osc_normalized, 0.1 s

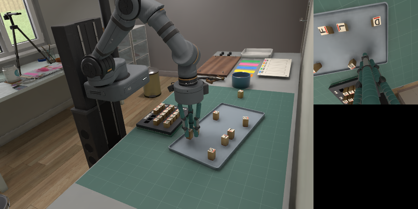R 492 -118 48, 1 0 -100, 36 -93 0, 24. Base. Camera 791 -808 546, -48 76 -44, 87 48 -11

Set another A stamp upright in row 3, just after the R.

[-0.143, 0.053, 0.087, -0.001, 0.002, -0.242, 0.78, 0.000, 0.000, 0.000]
